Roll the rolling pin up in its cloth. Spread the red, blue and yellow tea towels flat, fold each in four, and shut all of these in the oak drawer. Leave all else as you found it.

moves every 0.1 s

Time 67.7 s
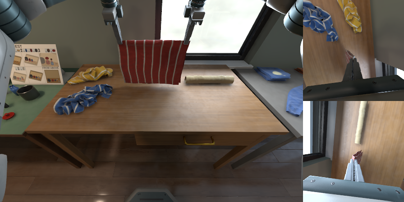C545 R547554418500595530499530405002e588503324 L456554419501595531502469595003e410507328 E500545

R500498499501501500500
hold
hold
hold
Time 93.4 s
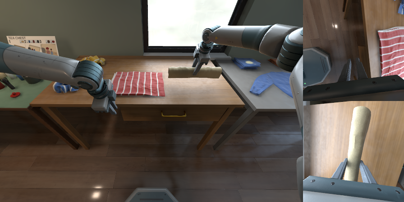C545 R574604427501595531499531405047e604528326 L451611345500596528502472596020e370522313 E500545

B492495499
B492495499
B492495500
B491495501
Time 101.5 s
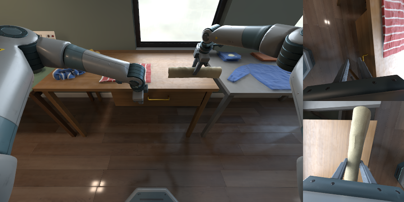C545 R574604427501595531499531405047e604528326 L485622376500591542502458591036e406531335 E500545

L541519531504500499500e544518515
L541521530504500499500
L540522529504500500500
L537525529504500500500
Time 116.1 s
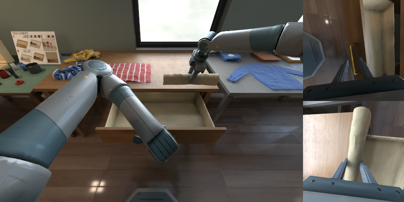C545 R563608409501594534499534406047e612522320 L505638317501589546502454589040e445556342 E500545

R475514469501500500500 L474469505494500500500
R476516471501500500500 L471471506494500500500
R477518474502500500500 L468472508494500500500
R480519480 L467474508494500500500
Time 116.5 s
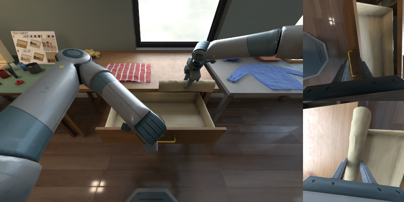C545 R555614400501593536498536407047e612522320 L496628320501592540502460592040e430547342 E500545

R482521485502500501500 L466474509494500500500
R486523491e492511508 L466476510494500500500
R489526495502500500500e491513509 L466478513493500500500
R491528498503500500500e491517510 L467480515492500500500
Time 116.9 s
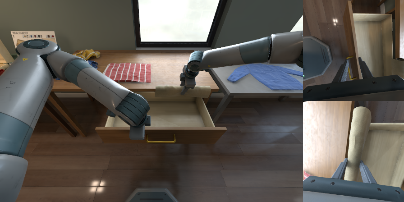C545 R550622396501593538498538407047e610525322 L485620324501595532502468595040e410539338 E500545

R492530500e491519510 L467481517492500500500
R494532501503499500500e491520510 L467482519493500500500
R495534501503499500500e496531509 L467484520493499500500
R496535501503500500500e501540507 L467485521493499500500
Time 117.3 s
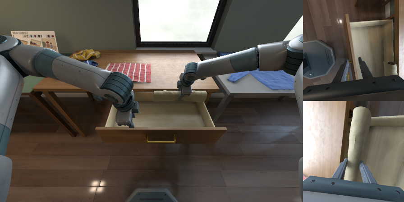C545 R548634397501591541499541409047e608532325 L474614331501597523502477597040e391534330 E500545

R497537501503500500500e499541507 L467487521492500500500
R498538503503500500500e495536507 L467490521492500501500
R499538507e490531508 L468492519493500501500
R499537513e486529509 L471493517494500500500
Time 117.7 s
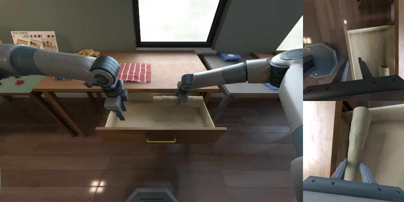C545 R547648398501590543499543410047e607544328 L463610338500599514502486599040e378534323 E500545

R500535518e483527509 L474495515494500500500
R500532518e484527508 L478496513495500500500
R500529515e486524506 L481497511495500501500
R500526509e488523505 L485497508496500501500
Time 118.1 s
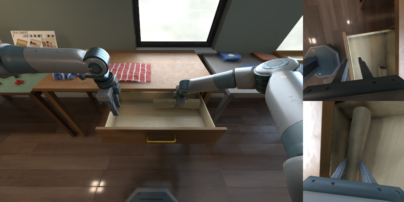C545 R547660404501590543499543410047e603553330 L455609343500600507502493600040e372534318 E500545

R500523503e491519503 L489498506496500500500
R500521498e493517502 L492500503496500500500
R500517495e494514502 L494499502497500500500
R500512495e496509501 L496499501498500500500
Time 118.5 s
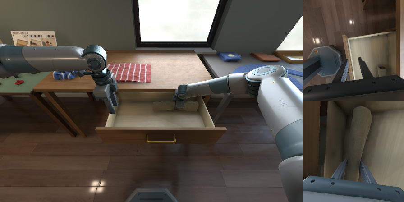C545 R547668405501590543499543410047e600559331 L451609345500600502502498600040e371535317 E500545

R500508495 L497499500498500500500
R500504496
hold
hold
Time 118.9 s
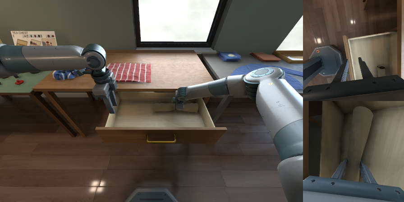C545 R547671404501590543499543410047e600560331 L450609346500600500502500600040e370535317 E500545

R501497499501500500500
hold
hold
R500498499
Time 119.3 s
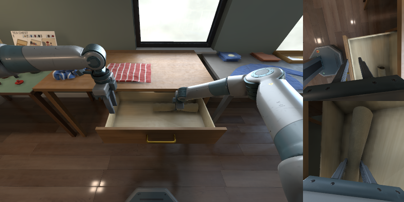C545 R547671404501590544499544410047e600560331 L450609346500600500502500600040e370535317 E500545

hold
hold
L501499499
L502499499
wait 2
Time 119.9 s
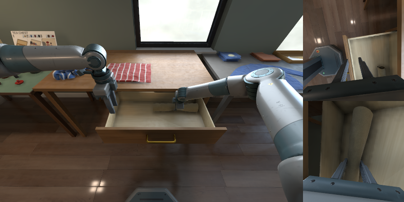C545 R547671404501590544499544410047e600561331 L451609346500600500502500600040e371535317 E500545

L500499499
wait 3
R500499498
R500501498
R500502497
R500503497
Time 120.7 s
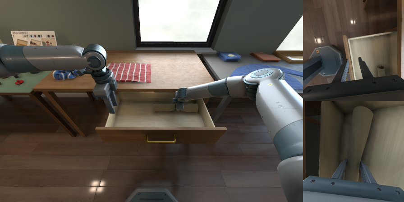C545 R547672404501590544499544410047e600561331 L451609346500600500502500600040e371535317 E500545

R500503497
R500502497
R500501498
R500500498
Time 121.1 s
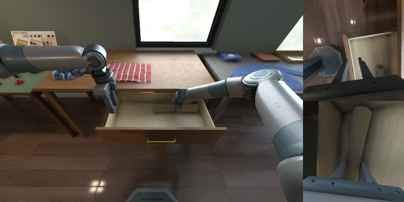C545 R547674403501590544499544410047e600562331 L451609346500600500502500600040e371535317 E500545

hold
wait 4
R500499500
R500500500
hold
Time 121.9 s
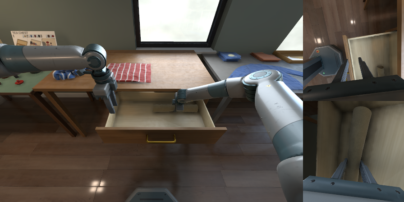C545 R547674403501590544499544410047e600563331 L451609346500600500502500600040e371535317 E500545

R500499499
hold
hold
R501499499500500500516
R501498499
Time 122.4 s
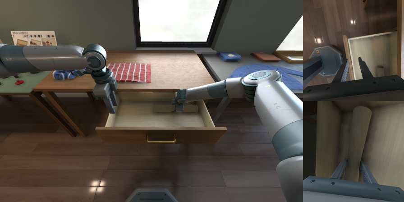C545 R547674403501590544499544410062e600563331 L451609346500600500502500600040e371535317 E500545

R500497498
R500497498
hold
hold
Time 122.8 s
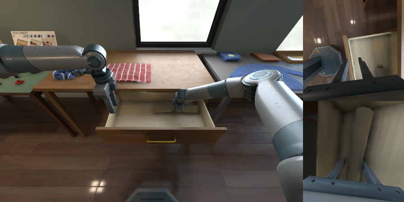C545 R547674403501590544499544410063e600563331 L451609346500600500502500600040e371535317 E500545

hold
R500498498 L500499499500500500524
R500491495
R500482490 L500499500500502500500
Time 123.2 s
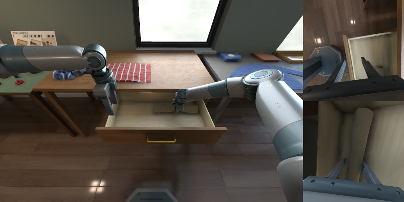C545 R547673402501590544499544410063e600562331 L451609346500600500502500600064e371535317 E500545

R500470485499501500500 L500499501501504500500
R500460481498502501500 L499499502501507500500
R500452479496505501500e510465497 L498499505500510500500e500503501
R498449478494507501500 L498499508500513500500e502502502
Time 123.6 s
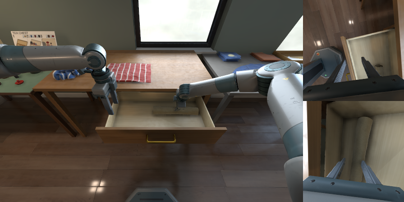C545 R546659397502591542495542409063e605554329 L450609347500600500511500599064e370536317 E500545

R496447478492508500500 L498499511500514500500
R495447478491509501500 L497499514500515501500
R494448477490510501500 L497499517501517501500
R494451477490511501500 L498499518501518501500
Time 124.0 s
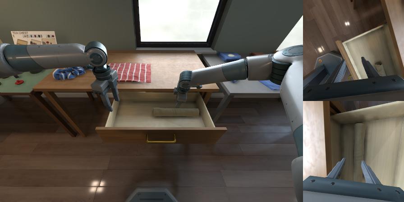C545 R545641389504595532485532407063e607541328 L449609353500600500530500595064e372536318 E500545

R492457477491514502500e494473499 L498499518501518501500
R492463478493517502500e494476499 L498499519502518502500
R491468478494519503500e492480500 L498499519503518502500
R491471478495520503500 L499499519503518503500
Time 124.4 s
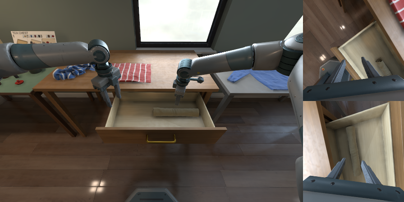C545 R542629382507597523465524409063e606531327 L449609359498600502550499587064e374537320 E500545

R491473479495520503500 L499499519503517503500
R490474479495520503500 L499499520503517503500
R489476480495520503500 L499499521503517503500
R488478480495520503500 L499499521503518503500
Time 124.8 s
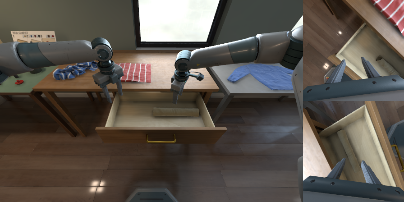C545 R538620375508598515444517419063e604526326 L448609367495600506567499574064e377537322 E500545

R488480481495520503500 L500499521503518503500e509498506
R487482482495519503500 L500499521503518503500
R487485484495519503500 L499498521503517503500
R487486485495520503500 L499498521503517503500
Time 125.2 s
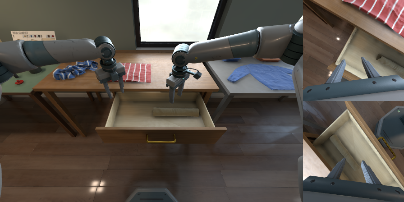C545 R534614369507599508426511434063e602523326 L448609374494599510581499558064e379536324 E500545

R488488487496520503500 L499499521503517502500
R487490489497520502500 L500499520503517502500
R487492490498520502500 L500499519503518501500
R486493491499520502500e489494503 L500499520504518501500
